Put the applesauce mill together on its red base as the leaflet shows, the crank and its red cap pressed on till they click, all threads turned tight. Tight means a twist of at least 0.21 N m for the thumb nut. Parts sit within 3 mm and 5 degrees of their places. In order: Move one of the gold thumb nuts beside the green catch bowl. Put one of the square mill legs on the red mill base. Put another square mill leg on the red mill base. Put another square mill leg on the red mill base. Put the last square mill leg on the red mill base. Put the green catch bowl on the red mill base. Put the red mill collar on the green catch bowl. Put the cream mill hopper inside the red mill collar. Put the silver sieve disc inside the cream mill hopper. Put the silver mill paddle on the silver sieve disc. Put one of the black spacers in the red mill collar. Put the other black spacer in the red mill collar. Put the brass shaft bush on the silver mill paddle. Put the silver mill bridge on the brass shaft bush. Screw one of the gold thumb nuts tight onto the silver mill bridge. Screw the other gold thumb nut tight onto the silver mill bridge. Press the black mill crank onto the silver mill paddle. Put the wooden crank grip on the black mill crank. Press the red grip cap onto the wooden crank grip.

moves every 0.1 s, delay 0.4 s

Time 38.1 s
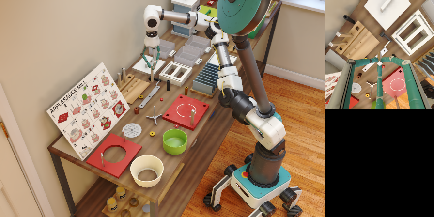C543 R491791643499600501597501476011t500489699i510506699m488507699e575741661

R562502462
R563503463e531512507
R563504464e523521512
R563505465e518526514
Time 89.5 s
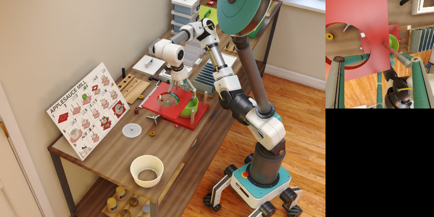C543 R533792585523597511589475537061t500462697i532518698m469517699e559737652

R532510524e526530519
R519511513e514522513
R509508505e504513506
Re499506503
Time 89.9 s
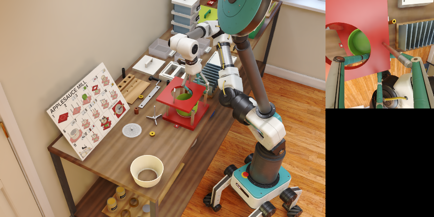C543 R551795599523597510590474536061t500462697i532518698m469517699e581743663

hold
hold
Ri446464472m552469475
hold
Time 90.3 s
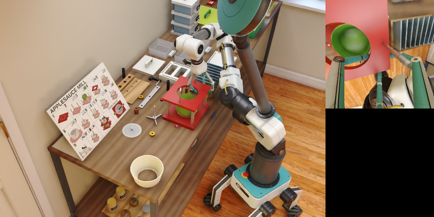C543 R557798603524596511589474536061t500462697i532518698m469517699e588750668

hold
hold
hold
R501502500498500502500
R501507500497499502500
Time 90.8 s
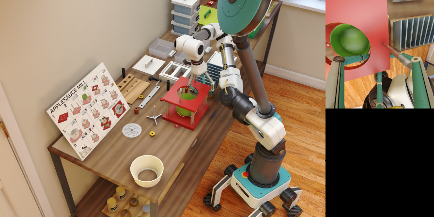C543 R557799604524596511589473536061t500462697i533517698m469518698e588750668

R501509500
R501508500
R501507499t501544487m551468476
R501506499
hold
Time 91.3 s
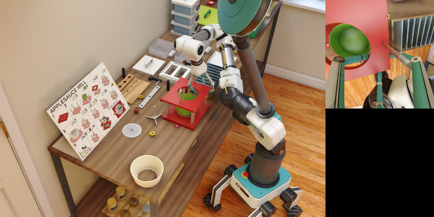C543 R557801604524597510589474537061t500462697i533517698m469518698e588751669

hold
hold
hold
R502499499500500500500t500523495i470481490m527483491
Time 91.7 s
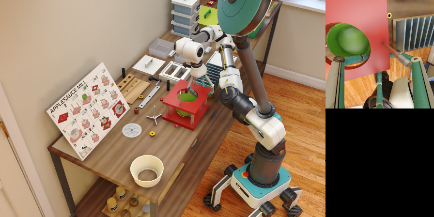C543 R557804604524597509589474537061t500461698i533517698m469517698e587754670

Rt500499500i500500501m500500501
Ri501500500m499500500
Rt500499500i501500500m499501500
R501499500t500499500i501500500m499500500
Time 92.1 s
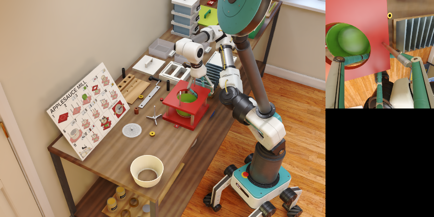C543 R557804604524597509589474537061t500461698i533517698m469517698e587754670

Rt500498500i501500500m498501500
Rt500491501i508505500m491506500
Rt500491501
Rt500495501
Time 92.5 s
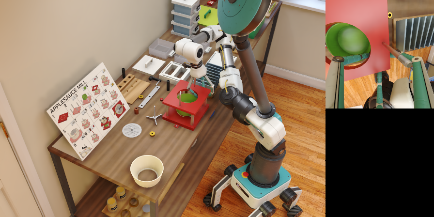C543 R557804603525596510589474537067t500459698i535519699m466519699e587754670

hold
R501492499
R501482499
R501470499
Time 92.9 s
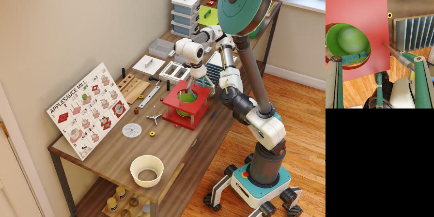C543 R557804604524597509589474537085t500450699i542523699m458524699e587754670

R501462499e507481490
R502457500e519470484
R502456500e531460476
R502455499500500502500e539457471
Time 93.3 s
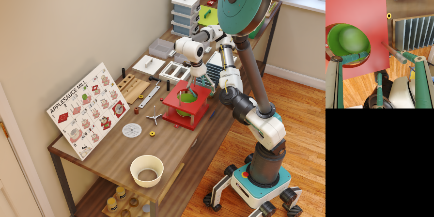C543 R557802604524597509589474537086t500450699i543524699m458524699e587753669

R502455499499500503500e543460468
R502457499497500508500e540474475
R503467499497500508500
hold
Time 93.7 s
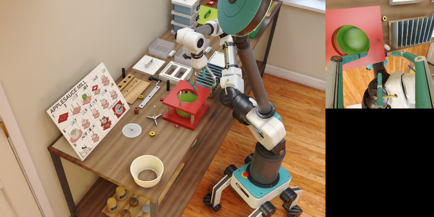C543 R557789604524597509589474537086t500450699i543524699m458524699e593745665

R501491500499500503500
R500497500
R501498500
hold
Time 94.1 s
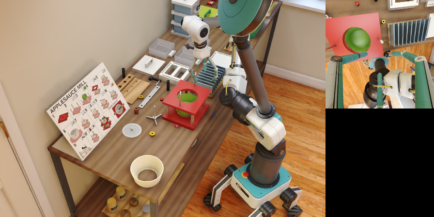C543 R557776603518598507591481538086t500450699i543524699m458524699e606735656

hold
R502497500
R504491501499500501500e497495506
R505482501e495487510
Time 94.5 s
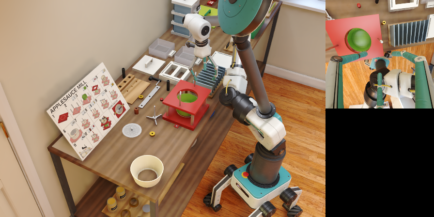C543 R556775603516599506591483538086t500450699i543524699m458524699e607734656

R506473502e490480514
R505465501500500501500e484476515
R502466500e482475515
R501469500e482475514
R501471500e483475513
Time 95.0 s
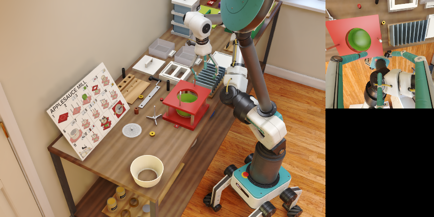C543 R557772604515599505591484538086t500450699i543524699m458524699e608733657

R501471499e483475512
R501472498e483475511
R500473498e483475510
R499475498e483475509
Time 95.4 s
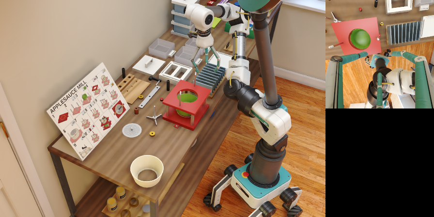C543 R557762604515599506591484538086t500450699i543524699m458524699e604725661

R498481498500500499500e484476509
R498489497e486484506
Re490493504
hold
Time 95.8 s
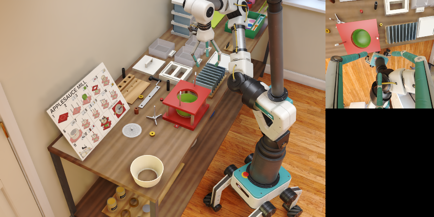C543 R557754604515599506591484538086t500450699i543524699m458524699e599716664

hold
hold
hold
B499498505
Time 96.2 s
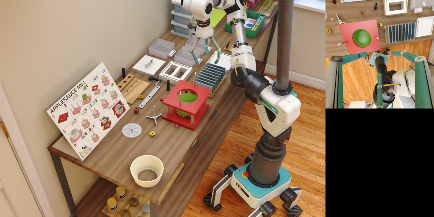C543 R556750603516599506591483538086t500450699i543524699m458524699e596709666

B496492519
B492484537
R500499502 B489477552
B487473560
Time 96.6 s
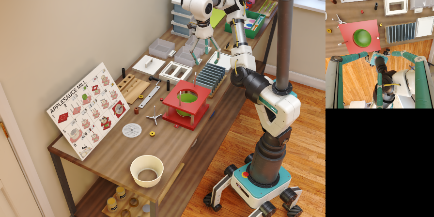C543 R556750603516599506591483538086t500450699i543524699m458524699e595709666

B487472561
B488475556
B490481545
B494489528
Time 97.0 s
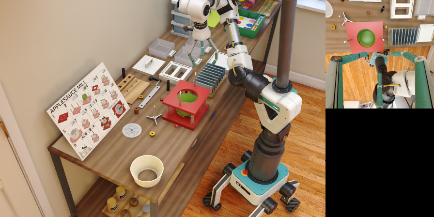C543 R551750599515599508586483549086t500450699i543524699m458524699e584710667

hold
hold
hold
hold
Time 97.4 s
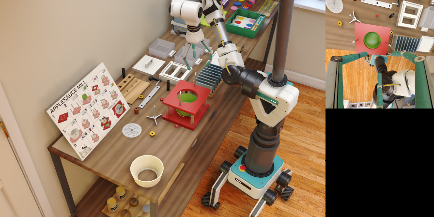C543 R544750595514599510577483561086t500450699i543524699m458524699e566710666

hold
hold
hold
hold
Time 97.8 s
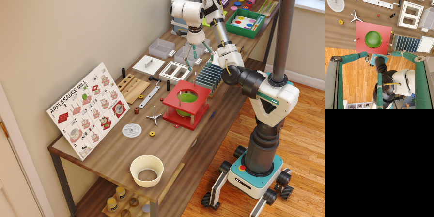C543 R545750593513599510577483562086t500450699i543524699m458524699e565709665

hold
hold
R499496496
R495494491t500498500i502502500m497502500
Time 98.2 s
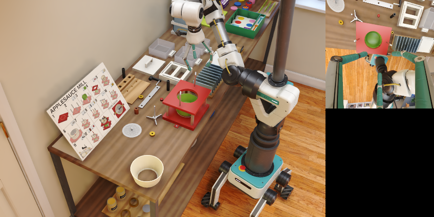C543 R544750594514599510577483562086t500450699i543524699m458524699e564710665

R486497477499501501500t500497500i503502500
R478502463498501502500t500498500i502502500
R471508451498501503500t500495500i505503500m495503500
R467512445497501503500t500498500i502502500m498501500
R466516443497502504500t500493500i506504500m494503500
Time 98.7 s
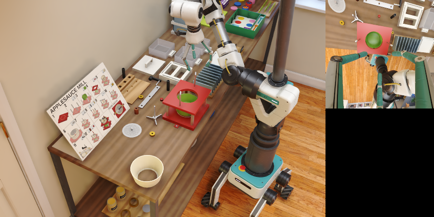C543 R543749592514599510577483562089t500449699i544525699m456525699e564709664

R467519442496502504500t500498500i502501500m498501500e464491463
R468521442496502504500t500493500i506503500m494503500e463495463
R469524442495502504500t500498500i502501500m498501500e461500463
R470526443495502505500t500493500i506503500m494504500e460505463
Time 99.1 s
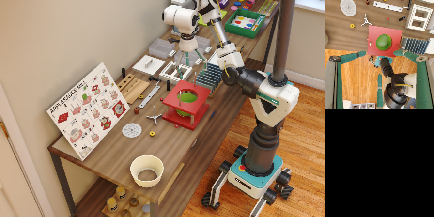C543 R533752577511599508578486561098t500445699i548528699m452528699e558702654

R471527444495502505500t500498500i502501500m498501500e460508463
R472529444495502504500t500494500i506503500m494504500e459512462
R473531444496502504500t500498500i502501500m498501500e462512461
R473533444496502504500t500493500i506504500m494503500e466511459
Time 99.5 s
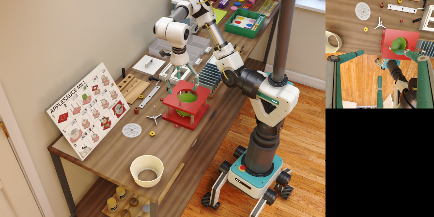C543 R522759559508600504580491560109t500439699i553530699m447530699e548698641

R474534445496502504500t500498500i502501500m498501500e466515458
R474535446496502503500t500494500i506504500m494503500e468516458
R474536447496502503500t500490500i509505500m491505500e466522458
R474537447496502503500t500487500i511507500m489507500e469522456
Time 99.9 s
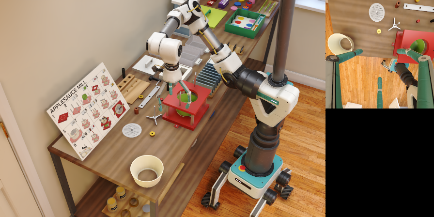C543 R512768540503600500581497559120t500433699i558533699m442533699e536700628

R474538447e469526455
R474539448497501503500e472527453
R474539448e473531452
R473539449497501502500e476532452
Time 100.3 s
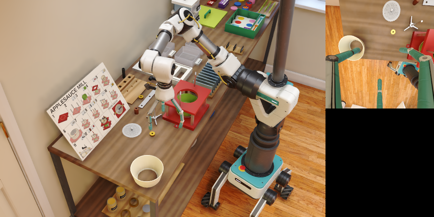C543 R503780523500600497582502557142t500422699i567539699m433538699e526704614

R472538449497501502500e477537453
R474536454e480537456
R477532460e482538461
R485527473e487530473
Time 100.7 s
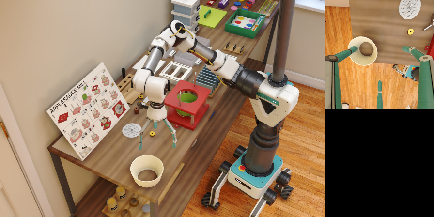C543 R494792506498600495583505556153t500417699i572542699m428542699e517711599

R492521485e491522485
R497514494
hold
hold
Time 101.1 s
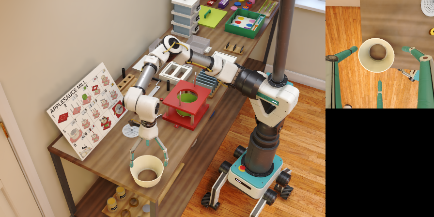C543 R485804491497600493583506555153t500417699i572542699m428542699e511722585

hold
hold
hold
hold
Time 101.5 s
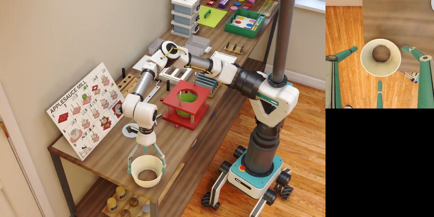C543 R484809489497600492583507555153t500417699i572542699m428542699e509726581

R503509500500500501500
R505520499
R505526499
R504525499t500503500i497498500m503498500
R502517500t500509500i493495500m507495500
Rt500512500i489494500m511494500
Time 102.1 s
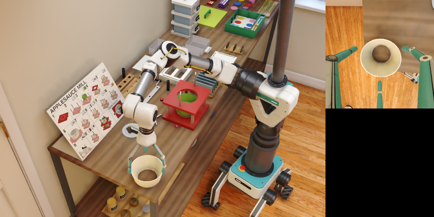C543 R484809489496600492583507555153t500417699i572542699m428542699e509727581

R502504500t500501500i499499500m502499500
R502501500t500502501i495497502m506497502
Rt500508502i489494503m512493503
Rt500511502i486492502m513492502
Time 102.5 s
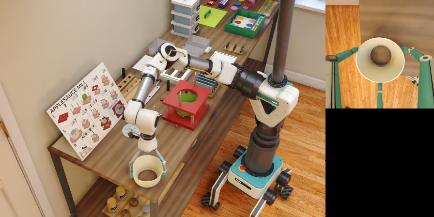C543 R485818488496600492583508555141t500423699i567538699m433538699e508729580

hold
hold
hold
hold
hold
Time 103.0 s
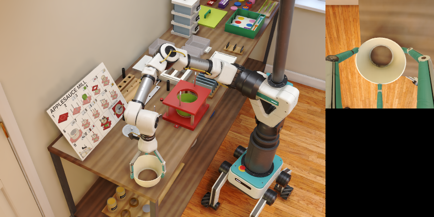C543 R485819488496600492583508555137t500425700i565537700m435537700e508729580

R501491501
R502483503
R506474511
R512468522e501491524
R517462534e502488537
R521457543e503488546
R525454548
R527453550
